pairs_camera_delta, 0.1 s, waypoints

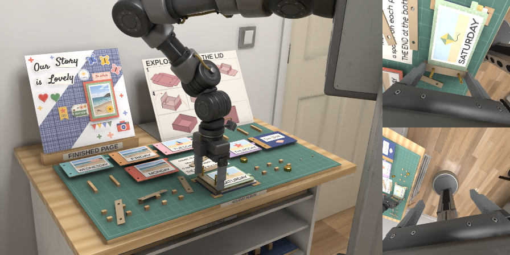R 600 -231 997, -3 93 37, 95 14 -27, 110. L 49 138 1196, -3 93 36, 55 32 -77, 94. Base. Camera 1448, 3 -93 -37

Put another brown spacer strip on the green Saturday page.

R: position x=+0 y=+0 z=-1 | L: position x=+0 y=+3 z=+1 rotation rx=+0.2 ry=+0.2 rz=+0.1 grip=+16 | base forward=+0 left=+0 turn_left=+0.0
